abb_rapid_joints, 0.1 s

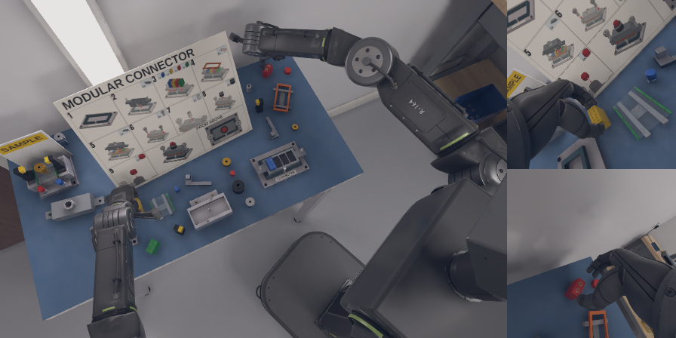R joints 96 14 -138 42 94 -76 112, 670 -309 916, 0 0 -100, 11 -99 0, 41, tips 13 12 104, 20 66 105, 5 66 105, -8 34 56, -18 33 51. L joints 95 47 -121 79 93 -27 9, 628 269 886, -1 0 -100, -91 40 1, 33, tips 13 -16 104, 20 -62 105, 5 -62 105, -8 -34 55, -18 -33 50. Torso joints 724. Base. Camera 282 230 1711, 21 -28 -94, -73 -68 4
T_ROB_R: MoveAbsJ [96.2,14.3,-138.4,41.7,94.4,-76.1,111.8], vmax, fine, tool0;
T_ROB_R: g_MoveTo 41.5;
T_ROB_R: Set_thumb [12.8,12.2,104.4];
T_ROB_R: Set_index [20.0,66.0,105.2];
T_ROB_R: Set_middle [5.1,66.4,105.0];
T_ROB_R: Set_ring [-8.4,33.8,55.9];
T_ROB_R: Set_little [-18.1,32.8,50.6];
T_ROB_L: MoveAbsJ [95.2,47.3,-121.2,79.0,93.3,-27.4,9.1], vmax, fine, tool0;
T_ROB_L: g_MoveTo 33.4;
T_ROB_L: Set_thumb [12.6,-16.0,104.5];
T_ROB_L: Set_index [19.6,-62.2,105.4];
T_ROB_L: Set_middle [4.8,-61.9,105.4];
T_ROB_L: Set_ring [-8.1,-34.2,55.4];
T_ROB_L: Set_little [-17.6,-33.0,49.9];
Set_torso [724.4];
Set_base [0.0,0.0,0.0];

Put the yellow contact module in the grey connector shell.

T_ROB_R: MoveAbsJ [96.2,14.3,-138.4,41.6,94.4,-76.1,111.7], vmax, fine, tool0;
T_ROB_R: Set_thumb [13.0,12.1,104.3];
T_ROB_R: Set_index [20.0,66.5,104.9];
T_ROB_R: Set_middle [5.1,66.5,105.0];
T_ROB_R: Set_ring [-8.4,34.5,55.4];
T_ROB_R: Set_little [-18.0,32.8,50.7];
T_ROB_L: MoveAbsJ [95.0,47.2,-121.2,78.7,93.4,-27.3,9.1], vmax, fine, tool0;
T_ROB_L: g_MoveTo 16.9;
T_ROB_L: Set_thumb [13.6,-23.3,103.6];
T_ROB_L: Set_index [19.6,-58.1,105.4];
T_ROB_L: Set_middle [4.8,-57.7,105.4];
T_ROB_L: Set_ring [-8.1,-34.2,54.4];
T_ROB_L: Set_little [-17.4,-33.0,50.0];
Set_base [0.1,-0.2,0.0];
